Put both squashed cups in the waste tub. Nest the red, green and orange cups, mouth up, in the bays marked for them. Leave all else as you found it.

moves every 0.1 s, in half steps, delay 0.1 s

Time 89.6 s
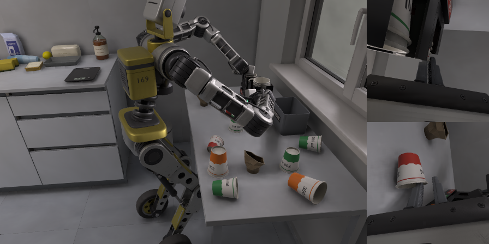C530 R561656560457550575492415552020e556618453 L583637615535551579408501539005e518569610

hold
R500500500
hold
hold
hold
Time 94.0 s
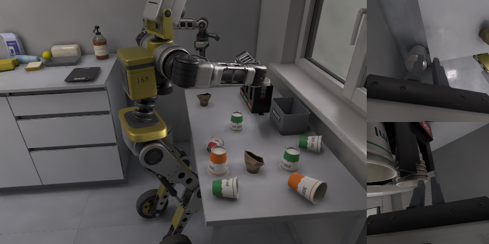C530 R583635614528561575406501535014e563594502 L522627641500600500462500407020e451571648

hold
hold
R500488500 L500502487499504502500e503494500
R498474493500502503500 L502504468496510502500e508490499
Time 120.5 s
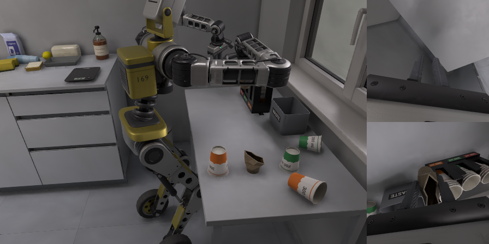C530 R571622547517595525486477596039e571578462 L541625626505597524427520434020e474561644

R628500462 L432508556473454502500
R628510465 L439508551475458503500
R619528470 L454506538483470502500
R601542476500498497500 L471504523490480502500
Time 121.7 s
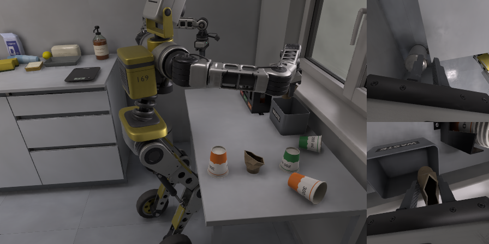C530 R614631535517595525485477596039e570583458 L522627641500600500463500407020e451569648

R499528494500502500500
R498542496
R498546499
R500550500
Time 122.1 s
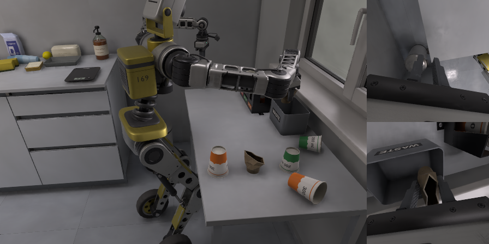C530 R613639535517595525486477596039e569586458 L522627641500600500463500407020e451569648

R500554500
R500556500
R500554500
R498552499
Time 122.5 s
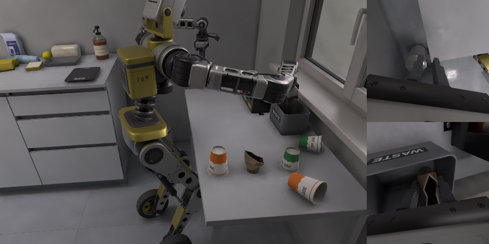C530 R613651535517595525485477596039e568591459 L522627641500600500463500407020e451569648

R501548498
R500542500
R500534500
R500524500
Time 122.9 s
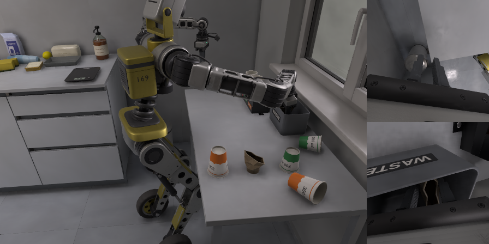C530 R613660534517595525486477596039e568595460 L522627641500600500463500407020e451569648

R500514500
R500508500
R500504500500500500510
hold
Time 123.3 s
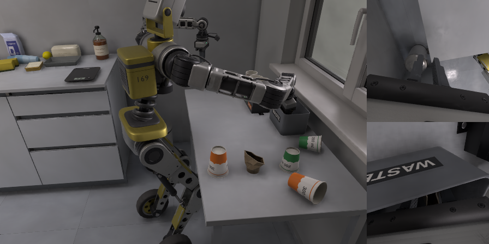C530 R613662535517595525485477596039e568596460 L522627641500600500463500407020e451569648

hold
hold
hold
hold
R500490500
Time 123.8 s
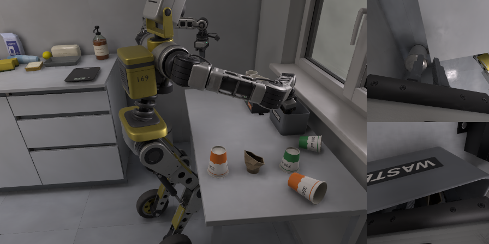C530 R613662535517595525485477596049e568596460 L522627641500600500463500407020e451569648

R500476500
R500452500
R500432500
R500418500
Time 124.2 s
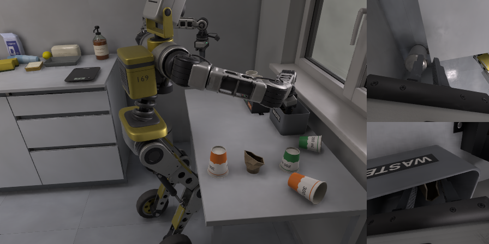C530 R613655535517595525485477596049e568592458 L522627641500600500463500407020e451569648

R495416493499502502519
R476424463498514506500
R452436428498526512500
R434460401497534516500
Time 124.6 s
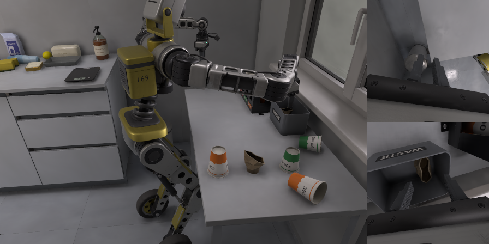C530 R610638529517596523493478597068e567585450 L522627641500600500463500407020e451569648

R424484387496540517500
R420500382495542516500
R419508381495542516500
R419512381493544515500
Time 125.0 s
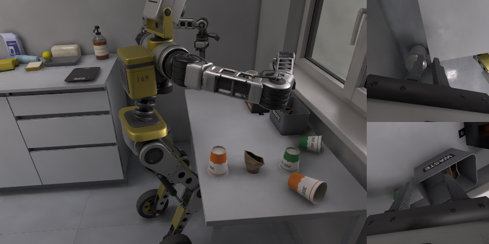C530 R594634506512598517523481596068e556583428 L522627641500600500463500407020e451569648

R419518381493544515500
R420520379494544513500
R420524379493544512500
R420528382493542512500
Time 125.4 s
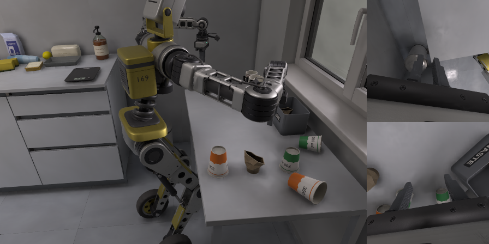C530 R579637483507599510550487586068e543581413 L522627641500600500463500407020e451569648

R420534385491542511500e390476442
R425540392491540511500e393478458
R435542405492536509500e406480471 Le501494498
R456538434493524505500
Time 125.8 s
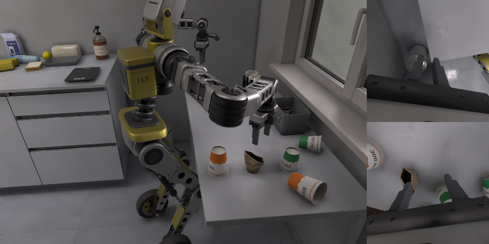C530 R561645456501600503577498564068e514574400 L522627641500600500463500407020e451569648

R476532466496512502500
R490520487
hold
hold
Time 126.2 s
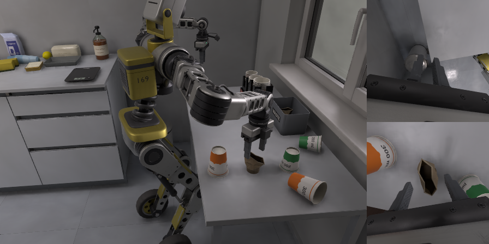C530 R556651450500600500582500557068e510573399 L522627641500600500463500407020e451568648

hold
R502512501500498500500
R500524503500496500500
R500532503500496500500
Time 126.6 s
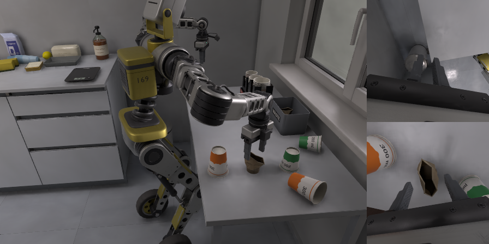C530 R556653450500600500581500559068e512573399 L522627641500600500463500407020e451568648

R500534503498496499497
R500534500
R500530500500500500497
R500524500
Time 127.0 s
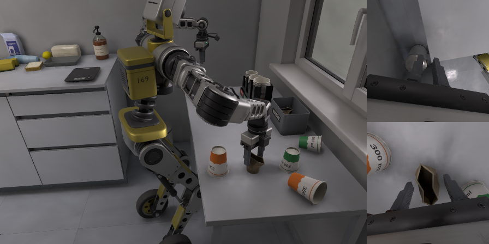C530 R556660450500600499580500560062e515574400 L522627641500600500463500407020e451568648

R500514500500500500497
R500506500
R500502500
hold
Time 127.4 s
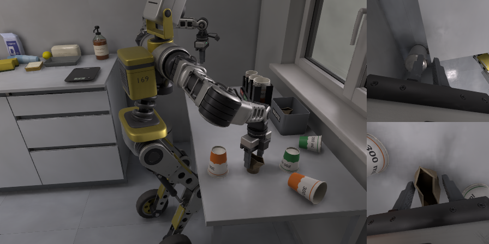C530 R556662450500600500580500560059e516574400 L522627641500600500463500407020e451568648

R500500500500500500497
R500500500
R500502500500500500497
hold
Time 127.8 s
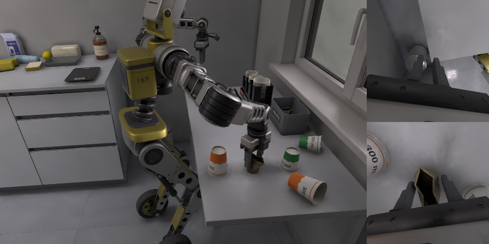C530 R556662450500600500580500560053e516574400 L522627641500600500463500407020e451568648

R500500500500500500497
hold
R500500500500500500497
R500500500
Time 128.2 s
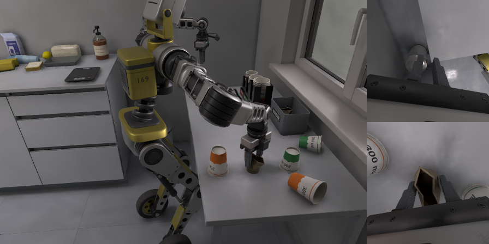C530 R556662450500600499580500560047e516574400 L522627641500600500463500407020e451568648

R500500500500500500497
hold
R500500500500500500497
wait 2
R500500500500500500497
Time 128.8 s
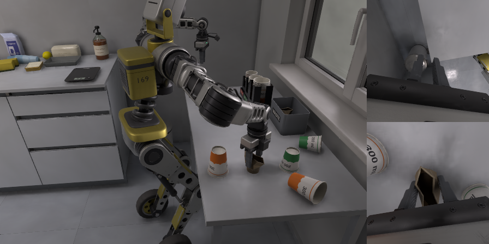C530 R556662450500600499580500560041e516574400 L522627641500600500463500407020e451568648

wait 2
R500490500500500500497
R500476503500502500500
R513450516500508500500
R529430534500518500497
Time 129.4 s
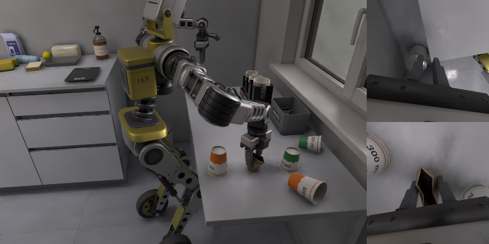C530 R557659450500600499581501559039e515574400 L522627641500600500463500407020e451568648

R549426557500530500500
R564434577500540500500
R575442588500546500500
R579450594500550500500
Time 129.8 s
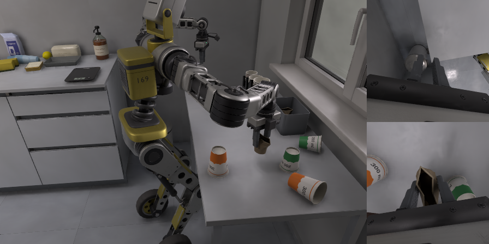C530 R568644464500600499593500538038e532579406 L522627641500600501463500407020e451568648

R580456595500552500497e607514571
R580458595501552498500e599504582
R582462596501550498500e588500586
R580466598501552498500
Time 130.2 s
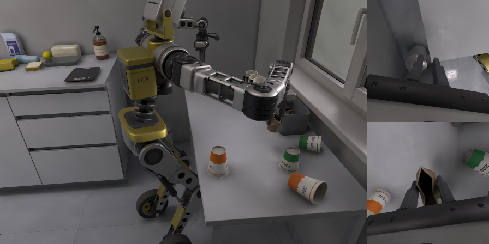C530 R585634484500600500600500501037e553581423 L522627641500600501463500407020e451569648

R582470599500552500500
R582476599500552500500
R579486594501550498500
R572496583500544497500
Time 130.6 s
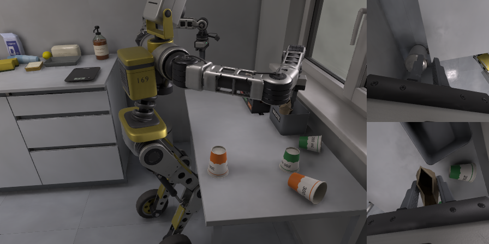C530 R600629503499600500595501468037e564580441 L522627641500600501463500407020e451569648

R551510558500532497500
R531518532500518497500
R514516511
R503508503501502498500
